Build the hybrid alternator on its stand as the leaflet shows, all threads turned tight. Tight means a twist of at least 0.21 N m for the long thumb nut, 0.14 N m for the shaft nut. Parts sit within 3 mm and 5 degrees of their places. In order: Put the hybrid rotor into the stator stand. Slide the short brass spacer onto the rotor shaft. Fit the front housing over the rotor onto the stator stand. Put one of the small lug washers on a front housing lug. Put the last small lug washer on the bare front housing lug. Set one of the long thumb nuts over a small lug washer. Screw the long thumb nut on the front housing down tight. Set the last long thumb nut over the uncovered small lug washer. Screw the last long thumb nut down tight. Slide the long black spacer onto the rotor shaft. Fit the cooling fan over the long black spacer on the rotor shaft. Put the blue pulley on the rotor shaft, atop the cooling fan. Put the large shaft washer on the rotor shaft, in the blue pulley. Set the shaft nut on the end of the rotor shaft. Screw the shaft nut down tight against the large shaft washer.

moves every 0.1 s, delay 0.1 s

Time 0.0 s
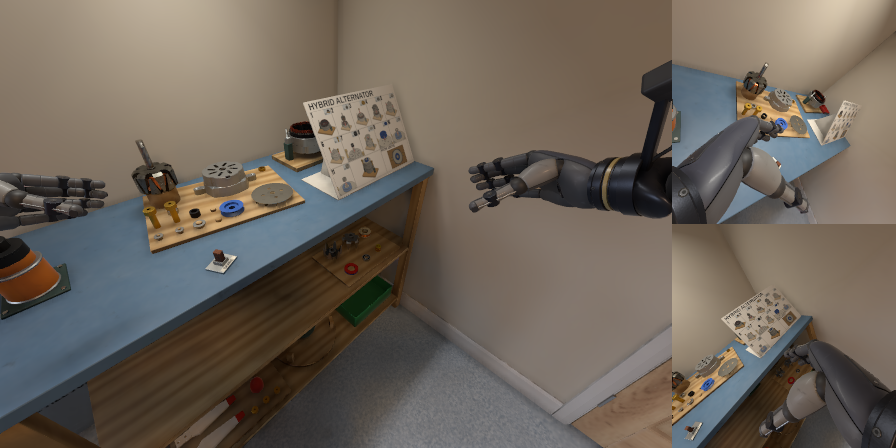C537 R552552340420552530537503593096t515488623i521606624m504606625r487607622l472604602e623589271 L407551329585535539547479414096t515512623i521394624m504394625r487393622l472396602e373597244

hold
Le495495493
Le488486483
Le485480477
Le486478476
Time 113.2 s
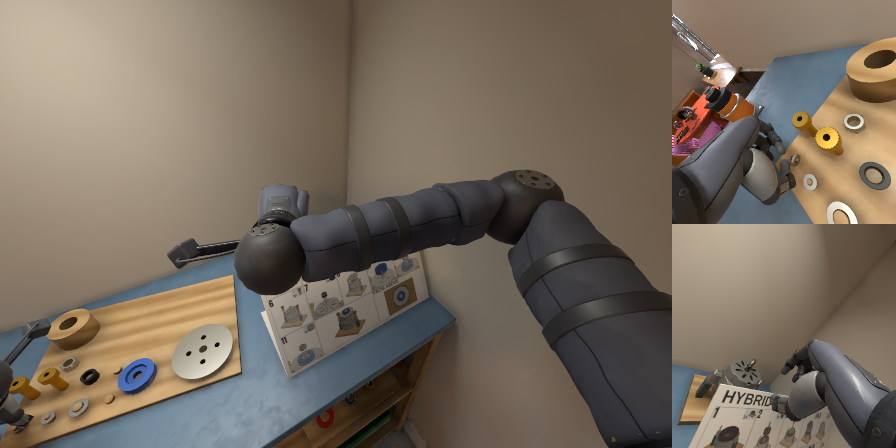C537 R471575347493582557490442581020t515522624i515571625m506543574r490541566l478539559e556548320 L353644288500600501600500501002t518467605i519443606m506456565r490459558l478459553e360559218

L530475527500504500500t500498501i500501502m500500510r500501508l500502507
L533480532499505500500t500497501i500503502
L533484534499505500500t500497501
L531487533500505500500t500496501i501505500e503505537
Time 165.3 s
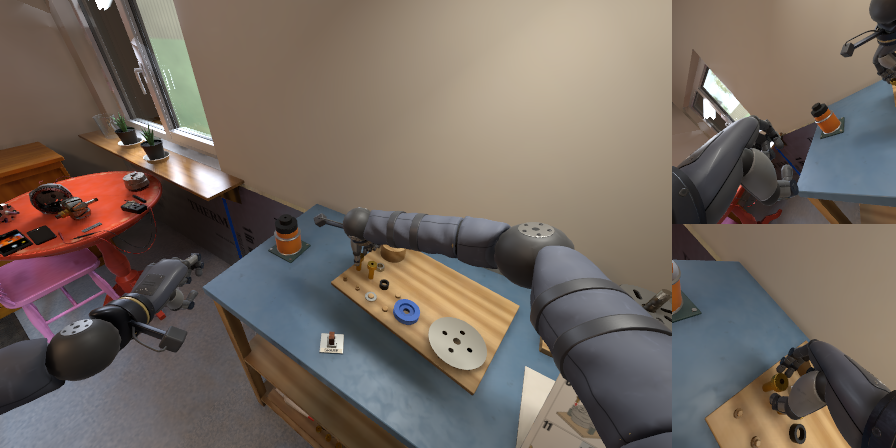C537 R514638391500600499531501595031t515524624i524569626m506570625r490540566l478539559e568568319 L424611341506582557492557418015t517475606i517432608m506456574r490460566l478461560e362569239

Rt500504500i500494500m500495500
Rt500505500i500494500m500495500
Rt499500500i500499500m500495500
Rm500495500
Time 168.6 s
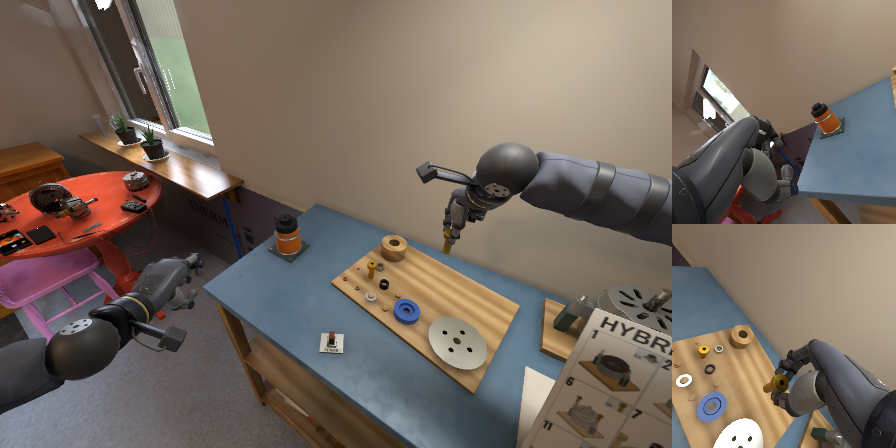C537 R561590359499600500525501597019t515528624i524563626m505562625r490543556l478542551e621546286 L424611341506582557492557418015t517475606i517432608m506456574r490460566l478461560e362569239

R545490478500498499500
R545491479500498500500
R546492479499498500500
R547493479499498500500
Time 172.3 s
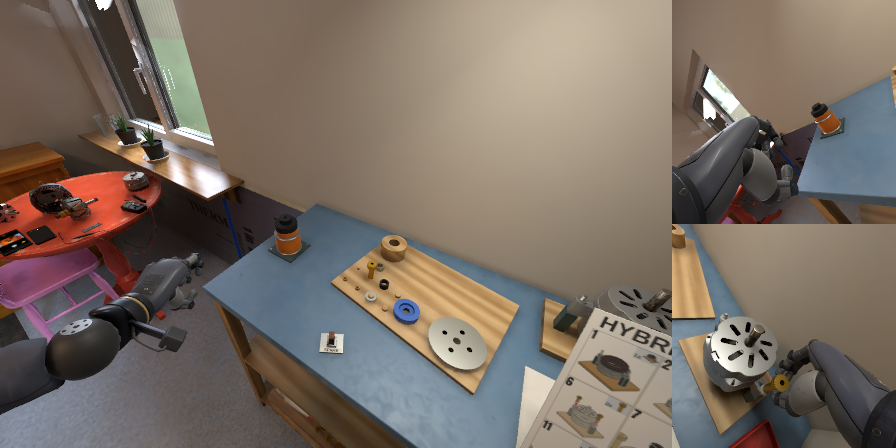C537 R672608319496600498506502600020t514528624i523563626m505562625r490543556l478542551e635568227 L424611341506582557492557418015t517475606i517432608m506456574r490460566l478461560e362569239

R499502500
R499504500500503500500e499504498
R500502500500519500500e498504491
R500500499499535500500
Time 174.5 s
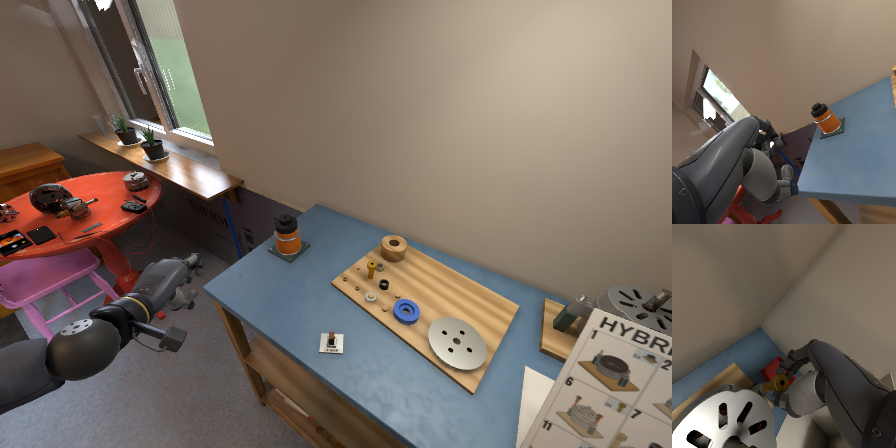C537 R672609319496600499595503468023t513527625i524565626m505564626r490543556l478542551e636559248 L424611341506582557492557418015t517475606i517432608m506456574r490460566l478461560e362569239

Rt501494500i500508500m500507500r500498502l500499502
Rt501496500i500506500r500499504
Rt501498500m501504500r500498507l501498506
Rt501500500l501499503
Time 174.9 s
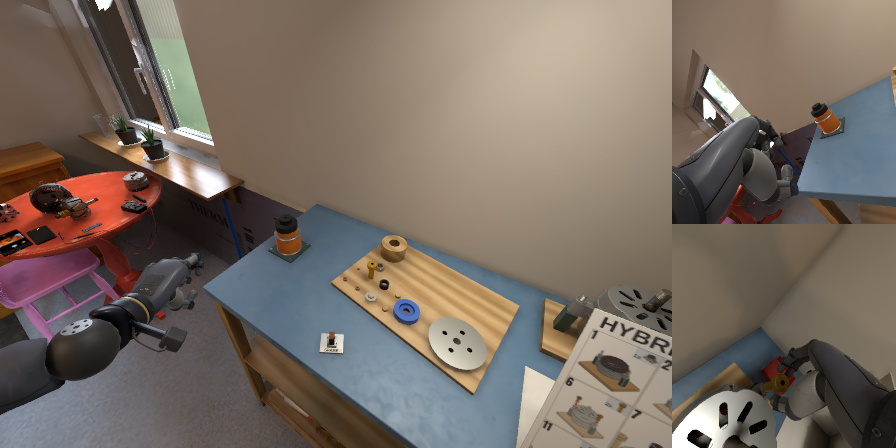C537 R672609319496600499595503468035t514522624i524572626m505571626r490542558l478541552e636559248 L424611341506582557492557418015t517475606i517432608m506456574r490460566l478461560e362569239

Rr500500504l501497504
Rr500500502l501499503
Rr500500502
R500500499500487500500
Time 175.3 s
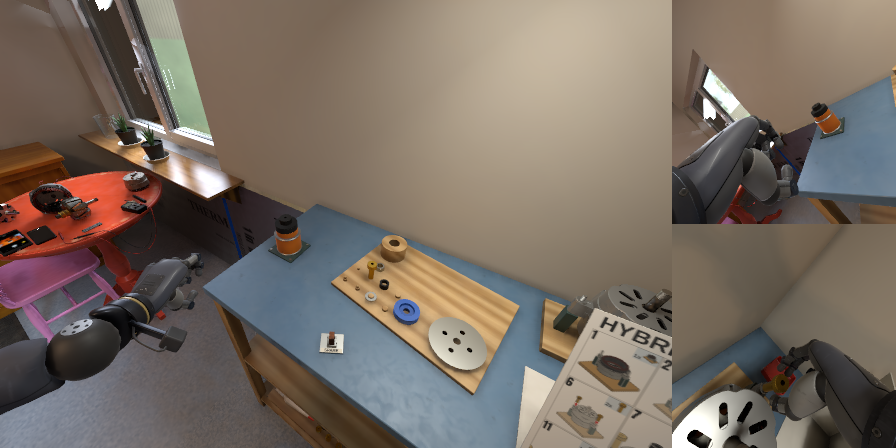C537 R672609319496600499595503468036t515521624i524572626m506572626r490541563l479538557e636559248 L424611341506582557492557418015t517475606i517432608m506456574r490460566l478461560e362569239

R500500500501467500500r500500502l500500501e500512469
R500500499502456501500r500499501l500500501
R500500499503453501500r500499501
R500500499503452501500
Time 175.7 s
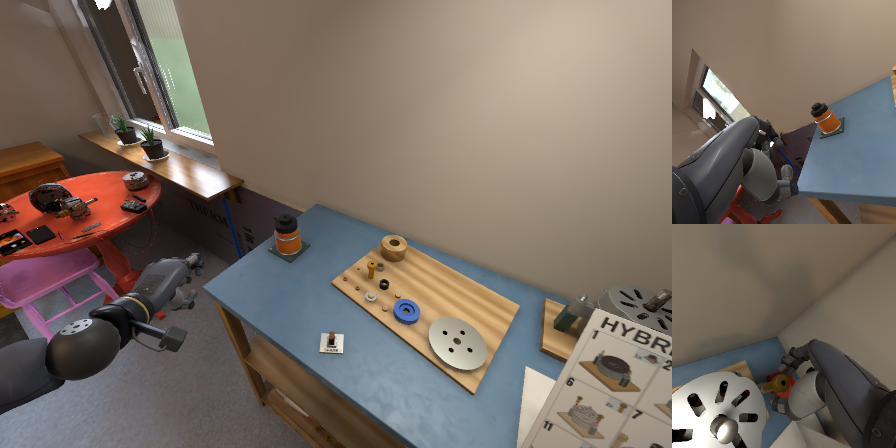C537 R672609319496600498600504509036t515521624i524572626m506572626r490541565l479539559e637562237 L424611341506582557492557418015t517475606i517432608m506456574r490460566l478461560e362569239

R499499500502452501500
R500499500502454501500e496511481
R501500500503455501500e497505487
R500500500503456501500
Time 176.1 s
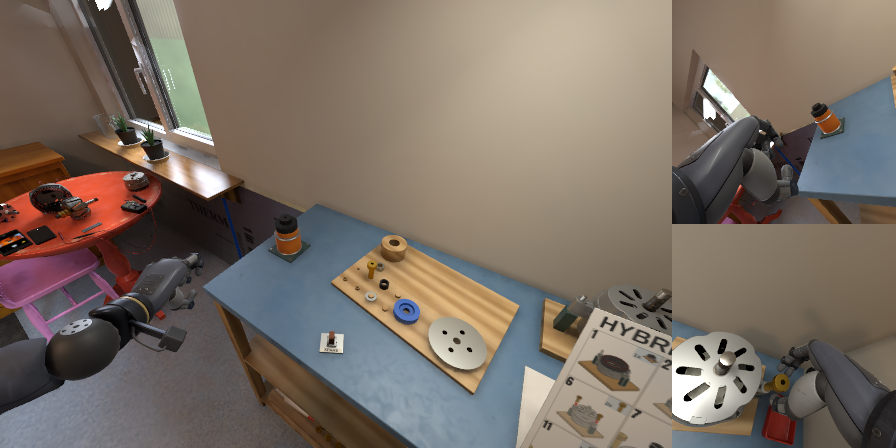C537 R672609319496600497569505572036t515521624i524572626m506572626r490540566l479539559e635566225 L424611341506582557492557418015t517475606i517432608m506456574r490460566l478461560e362569239

R501499500502457500500
R500499501502462500500
R500500500502478500500
hold
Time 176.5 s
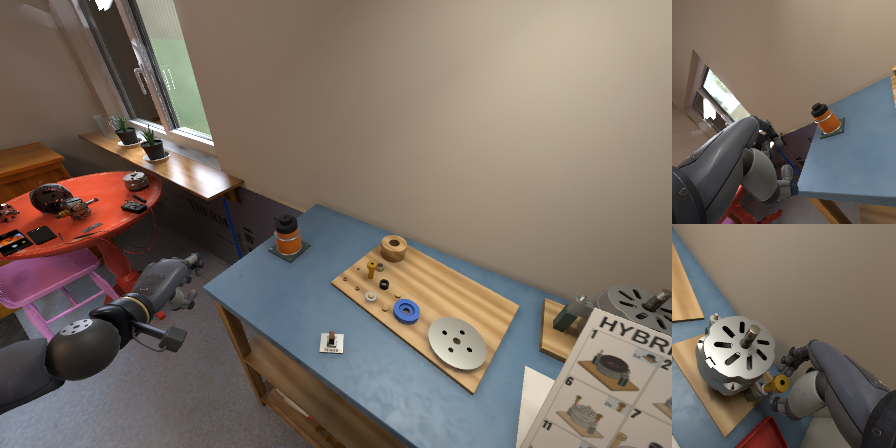C537 R672609319496600498512502599036t515521624i524572626m506572626r490540566l479539559e636566226 L424611341506582557492557418015t517475606i517432608m506456574r490460566l478461560e362569239

R500499499
hold
R502499503
R510499512501500498500
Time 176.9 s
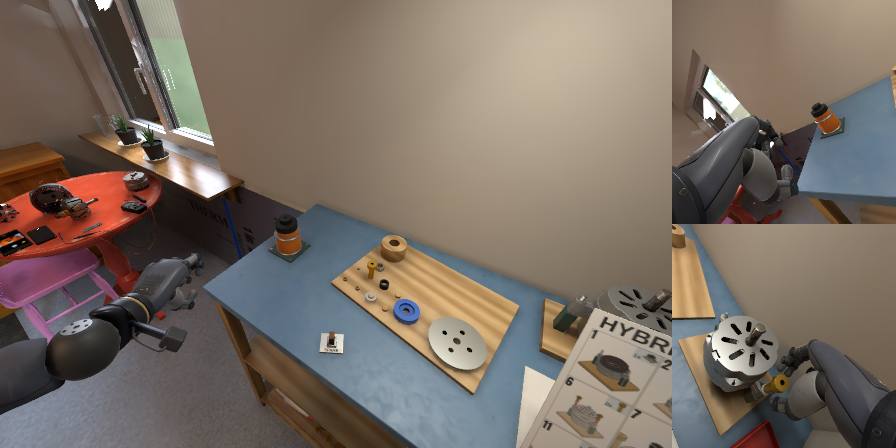C537 R672609319496600499506501600036t515521624i524572626m506572626r490540566l479539559e636567227 L424611341506582557492557418015t517475606i517432608m506456574r490460566l478461560e362569239

R512499516501500496500
R500499507
R488499499t500506500
R482499503501500500500t502507499i500499499
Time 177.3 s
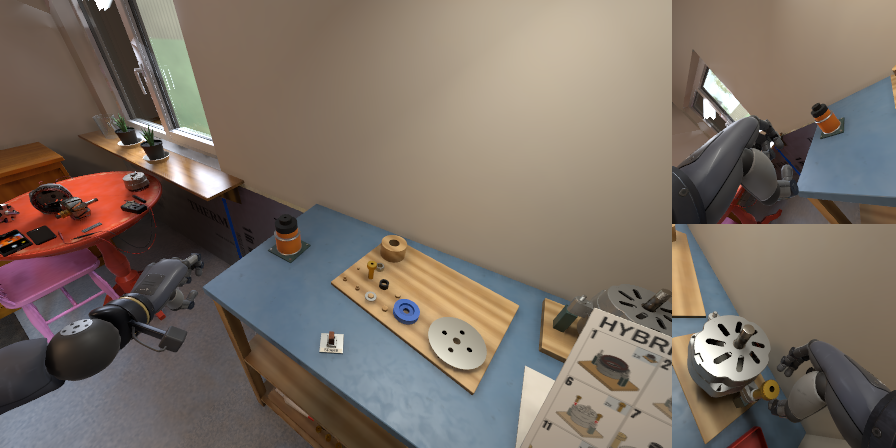C537 R675609322500600500507500600041t513516625i524572626m506572626r490540566l479539559e636565230 L424611341506582557492557418015t517475606i517432608m506456574r490460566l478461560e362569239

R481499503t505508500
R482500487t507510499
R490500474t505511499e494511473 L499501501
R507500479t501502500
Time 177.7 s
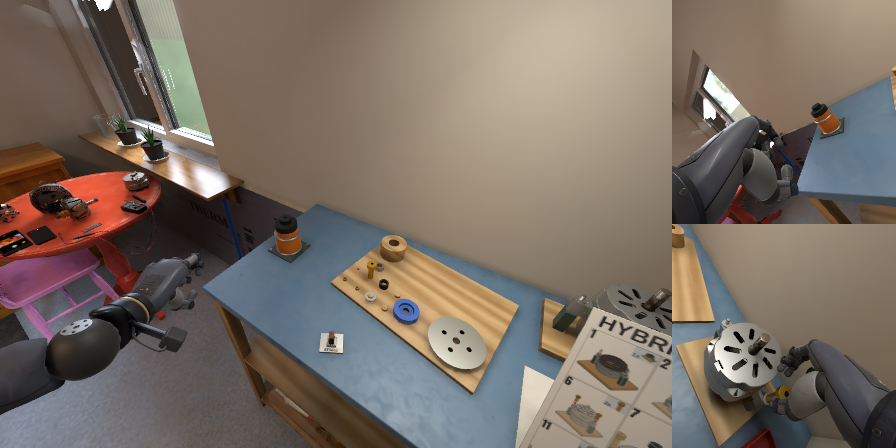C537 R668608320500600501506499600035t515522625i524571625m506572626r490540566l479539559e635566224 L424611341506582557492557418015t517475606i517432608m506456574r490460566l478461560e362569239

R521500491t499498500
R526501495
R523502500t499497500m499492498 L501500501
R514502516 L502499500
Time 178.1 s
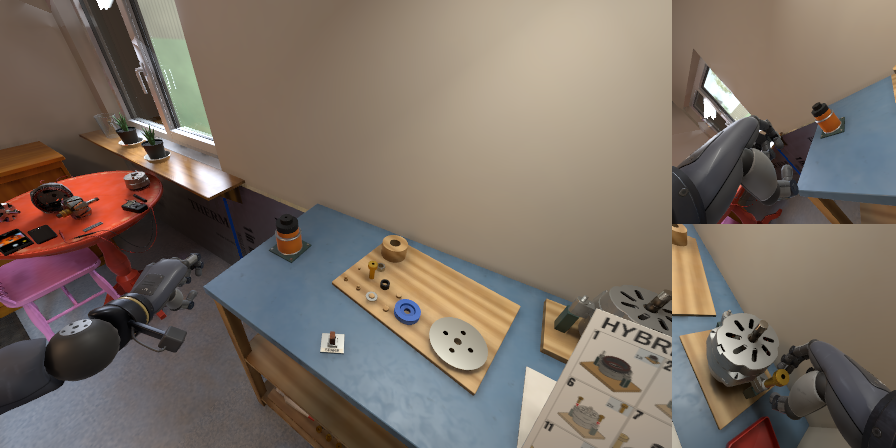C537 R674608315500600501506499600038t516523624i525576626m507575626r490540566l479539559e635568223 L424611340506582557492557418015t517475606i517432608m506456574r490460566l478461560e362569238

R501501528i499494500m500499500
R489499518i500499500m500501500 L499500500
R483499503
R481499503t503503500
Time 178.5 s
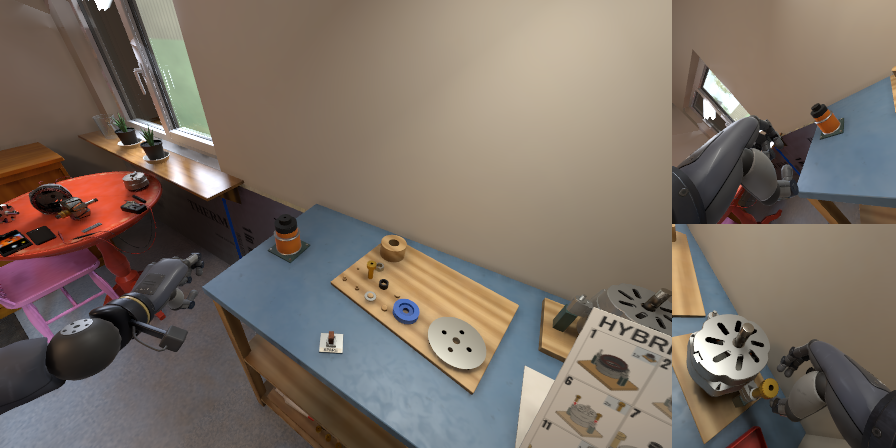C537 R675609322500600500506500600037t512519624i524571625m506571625r490540566l479539559e636565230 L424611341506582557492557418015t517475606i517432608m506456574r490460566l478461560e362569239

R481499503t506505500
R483500487t507508500e496507480 L498501500
R491500474t506509499e493512471
R507500479t501502500
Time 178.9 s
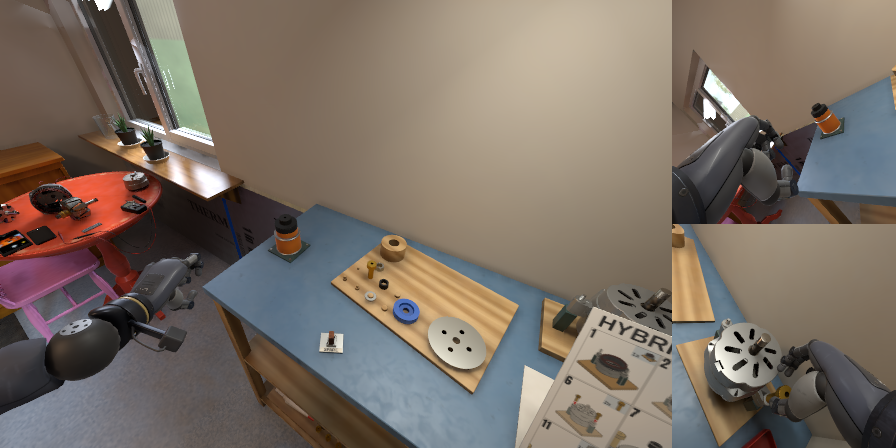C537 R668609320500600500506500600036t515521624i524572625m506572625r490540566l479539559e635567224 L424611341506582557492557418015t517475606i517432608m506456574r490460566l478461560e362569239

R520500491t499499500 L501498499
R527501495m499495499 L502499501
R524502500m499492498
R513502517
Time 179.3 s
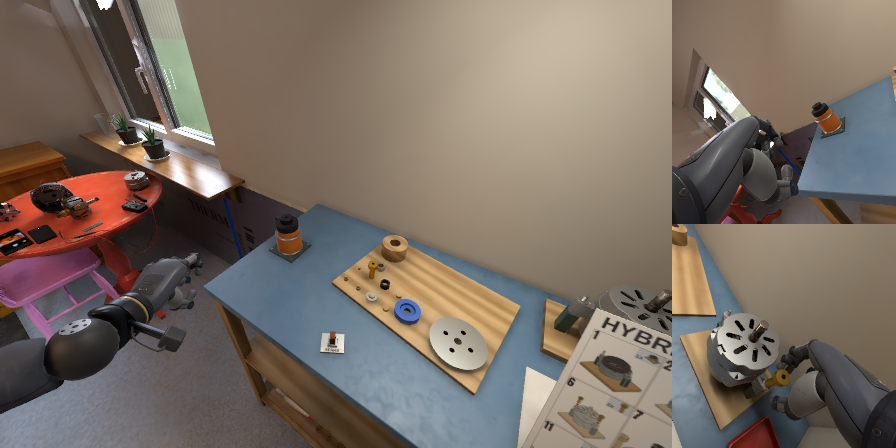C537 R674608315500600501506499600038t516522624i525576626m507575626r490540566l479539559e635568223 L424611341506582557492557418015t517475606i517432608m506456574r490460566l478461560e362569239

R501500528i498494500m500499500 L501499499
R490499517i499498500m500501501 L500500500
R483500503i500499500
R481499503i500501500 L499500499
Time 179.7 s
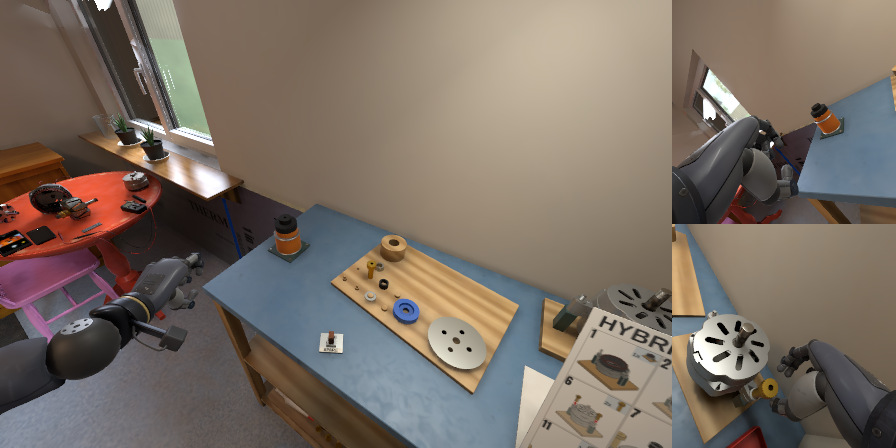C537 R675609322500600500507500600037t512519624i523571625m506571625r490540566l479539559e636565230 L424611341506582557492557418015t517475606i517432608m506456574r490460566l478461560e362569239

R481499503t506505500 L498500498
R483500488t507508500i500501500e496509481
R491500474t505509500
R507500479t501502500
